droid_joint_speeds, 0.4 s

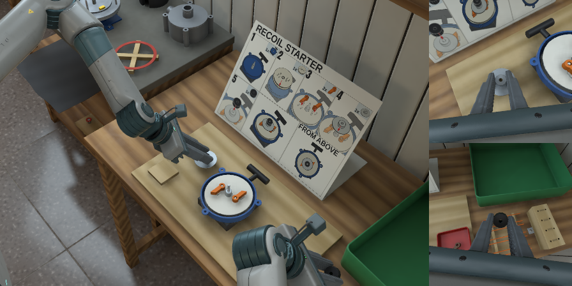R joints 86 59 -77 120 -125 85 69, 677 -343 185, 63 -11 -77, -17 -99 0, 29. L joints 103 34 -123 121 -140 59 97, 662 131 51, 63 -12 -77, -19 -98 0, 23. Torso joints 628. Base. Camera 265 -604 1089, 32 56 -76, 87 -50 0

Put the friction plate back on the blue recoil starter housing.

[0.00, 0.00, 0.00, 0.00, 0.00, 0.00, 0.00, 0.84, 0.29, -0.13, 0.10, 0.01, 0.41, -0.08, -0.21, 0.88, 0.002, 0.000, 0.000, 0.000]
